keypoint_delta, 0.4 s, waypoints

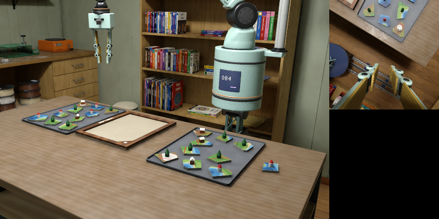R -327 271 1802, 2 100 2, -99 1 17, 35. Camera 1298, 1 29 96, 100 -2 0

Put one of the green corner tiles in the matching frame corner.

R449599401496501508494500486
